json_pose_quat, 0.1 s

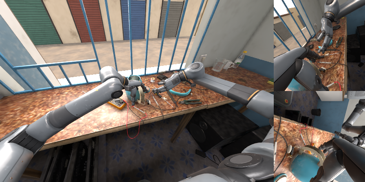R 568 -306 196, 75 32 -58, -48 86 -16, 96, tips 17 -13 122, 29 106 123, 6 107 125, -13 40 67. L 498 -139 205, -12 -24 -96, -61 79 -12, 96, tips 17 13 122, 29 -106 123, 6 -107 125, -13 -40 67. Camera 132 -23 573, 74 -20 -65, -26 -96 0
{"right": {"position": [0.568, -0.306, 0.196], "rotation": [0.459, -0.261, 0.848, 0.045], "gripper": 0.096, "thumb": [0.017, -0.013, 0.122], "index": [0.029, 0.106, 0.123], "middle": [0.006, 0.107, 0.125], "ring": [-0.013, 0.040, 0.067]}, "left": {"position": [0.498, -0.139, 0.205], "rotation": [0.096, 0.312, -0.940, 0.098], "gripper": 0.096, "thumb": [0.017, 0.013, 0.122], "index": [0.029, -0.106, 0.123], "middle": [0.006, -0.107, 0.125], "ring": [-0.013, -0.040, 0.067]}}

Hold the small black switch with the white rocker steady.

{"right": {"position": [0.569, -0.304, 0.166], "rotation": [0.371, -0.152, 0.913, 0.075], "ring": [-0.013, 0.040, 0.066]}, "left": {"position": [0.498, -0.138, 0.205]}}
